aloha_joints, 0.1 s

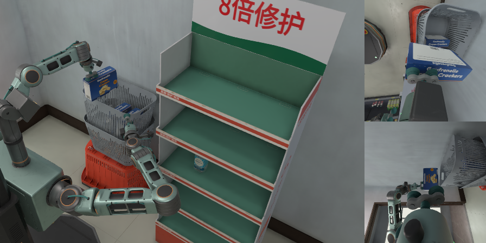R joints 117 66 64 133 -5 20 -6, 534 -142 884, 70 71 0, 17 -17 -97, 40. L joints 135 2 28 50 61 -65 37, 682 216 903, 20 -4 -98, 97 -15 21, 0. Torso joints 352. Camera -457 -984 1991, 66 37 -65, 52 -85 5
[2.359, 0.043, 0.483, 0.864, 1.069, -1.127, 0.642, 0.00, 2.045, 1.152, 1.123, 2.320, -0.089, 0.343, -0.105, 1.00, 0.352]

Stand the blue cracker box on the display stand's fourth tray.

[2.444, 0.149, 0.739, 1.126, 1.093, -0.909, 0.685, 0.00, 2.046, 1.153, 1.123, 2.322, -0.087, 0.344, -0.104, 1.00, 0.352]
